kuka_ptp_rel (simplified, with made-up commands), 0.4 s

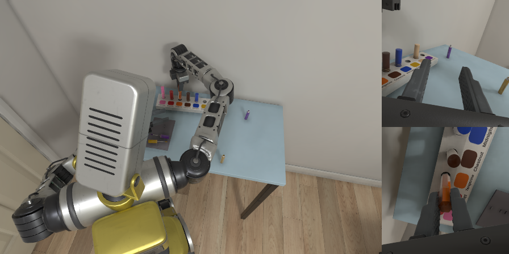R joints 98 44 -105 63 -81 85 105, 555 -352 121, 0 -1 -100, -100 -3 0, 16. L joints 45 7 -67 86 -62 27 -72, 393 -223 149, -2 -100 0, -100 2 0, 40. Torso joints 354. Base. Camera -216 -89 999, 50 -22 -84, -35 -94 3

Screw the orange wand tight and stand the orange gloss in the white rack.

R: PTP_REL {A1 -0.73, A2 0.41, A3 0.07, A4 0.54, A5 -0.10, A6 -1.12, A7 0.15}
R: GRIP(5.9)
